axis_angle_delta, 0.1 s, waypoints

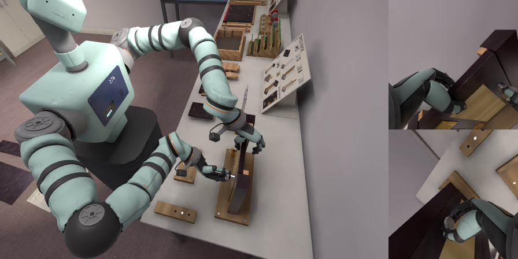R 521 -136 220, 100 0 -2, -2 4 -100, 21, tips 11 21 104, 20 56 105, 5 54 104. L 570 -61 278, 0 0 -100, -100 0 0, 36, tips 13 -15 105, 18 -63 105, 4 -64 105. Base. Camera 516 -396 795, -20 58 -79, 96 26 -6

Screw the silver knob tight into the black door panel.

right position: 0.1 -0.2 -0.2; rotation: 1.00 0.01 -0.02 38.8; gripper: 0.8; thumb: 0.5 1.7 -0.4; index: -0.1 -0.8 -0.2; middle: 0.0 -0.6 -0.2
left position: 0.4 0.1 0.0; rotation: -0.75 0.66 0.06 0.3; gripper: 2.2; thumb: -0.1 -1.4 -0.3; index: 0.0 0.0 0.0; middle: 0.0 -0.1 0.0
base: 0.0 0.0 0.0
